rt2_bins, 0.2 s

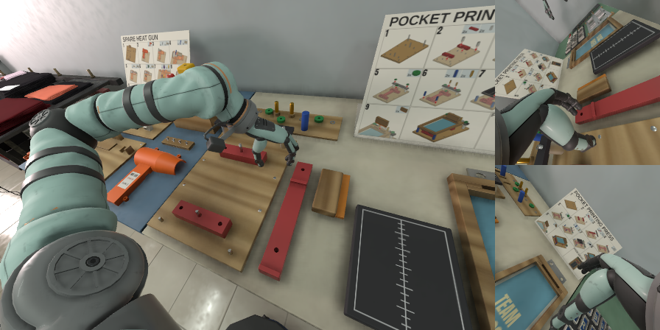R 540 -272 1085, 0 0 -100, 94 34 0, 81, tips 13 -10 103, 18 89 104, 3 90 105. L 447 210 946, 1 1 -100, -62 79 0, 48, tips 12 -9 104, 20 -70 106, 5 -70 106. Base. Head 36 35. Camera 200 52 1252, 49 49 -72, 57 -81 -16

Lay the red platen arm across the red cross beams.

0 128 128 128 128 128 128 0 128 128 128 128 128 128 128 128 128 116 113 123 129 127 99 103 128 128 128 128 128 128 128 128 128 128 128 128 128 128
